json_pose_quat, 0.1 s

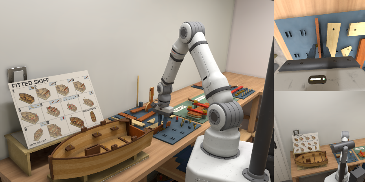R 395 -293 40, 0 0 -100, 94 -33 0, 23. Camera 46 1097 698, 33 -89 -30, -93 -36 4
{"arm": {"position": [0.395, -0.293, 0.040], "rotation": [0.002, -0.816, -0.579, 0.000], "gripper": 0.023}}

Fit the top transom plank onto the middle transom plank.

{"arm": {"position": [0.395, -0.294, 0.040], "gripper": 0.000}}
